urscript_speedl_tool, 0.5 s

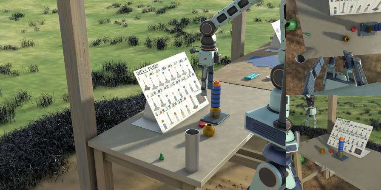R 270 557 1537, 0 100 0, 45 0 89, 81. Base. Camera 1656, -2 35 94, 100 4 0

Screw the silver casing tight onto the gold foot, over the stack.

speedl(in_tool([-0.002, -0.231, 0.044, 0.00, -0.01, -0.19]), a=5)
rq_move(106)
set_base([0.000, 0.000, 0.000])
